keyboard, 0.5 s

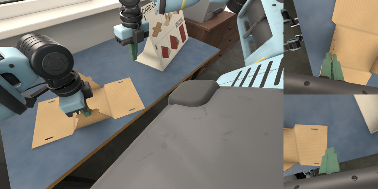R -33 280 413, 0 100 0, 79 1 62, 0. L -182 343 196, 0 100 -1, -38 1 92, 1. Base. Camera 428, 0 79 62, 100 0 0

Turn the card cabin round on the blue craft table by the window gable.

L> d19 w11 q15 x1
